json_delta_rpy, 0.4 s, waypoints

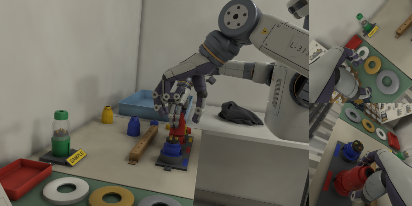R 449 -26 893, 0 0 -100, 28 96 0, 62, tips 15 8 124, 24 85 125, 6 85 126, -10 41 66, -22 39 59. L 417 386 1032, 0 0 -100, -96 26 0, 60, tips 15 -10 124, 24 -84 125, 6 -84 125, -10 -40 66, -22 -39 59. Camera 374 938 1171, 17 -96 -21, -98 -20 9

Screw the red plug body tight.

{"right": {"position": {"x": 1.0, "y": 0.2, "z": -0.4}, "rotation": {"roll": -0.2, "pitch": -0.1, "yaw": 43.7}, "grip": 0.64, "thumb": {"thumb_x": -0.1, "thumb_y": -0.2, "thumb_z": 0.0}, "index": {"index_x": -0.8, "index_y": -0.8, "index_z": 0.0}, "middle": {"middle_x": -0.5, "middle_y": 0.3, "middle_z": -0.1}, "ring": {"ring_x": 0.0, "ring_y": -1.0, "ring_z": 0.5}, "little": {"little_x": 0.3, "little_y": 0.0, "little_z": -0.6}}, "left": {"position": {"x": 0.0, "y": 0.2, "z": 0.1}, "thumb": {"thumb_x": 0.0, "thumb_y": 0.2, "thumb_z": 0.0}, "index": {"index_x": 0.0, "index_y": -0.2, "index_z": 0.0}, "middle": {"middle_x": 0.0, "middle_y": 0.4, "middle_z": 0.1}, "ring": {"ring_x": 0.0, "ring_y": 0.1, "ring_z": 0.0}, "little": {"little_x": 0.2, "little_y": 0.0, "little_z": 0.1}}}
